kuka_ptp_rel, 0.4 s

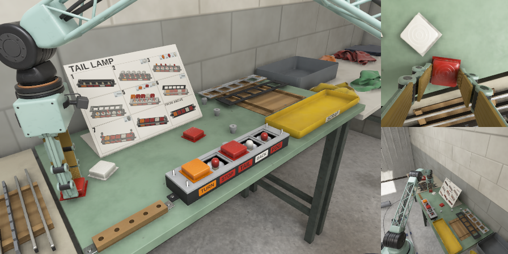R joints -9 56 59 0 65 -15, 1027 166 30, 0 0 -100, -41 91 0, 56. Torso joints 25. Base. Camera 606 619 444, 19 -86 -46, -98 -19 -5

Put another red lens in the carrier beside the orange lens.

PTP_REL {A1 -0.05, A2 -0.80, A3 -0.22, A4 -0.01, A5 0.96, A6 0.05}
GRIP(49.2)
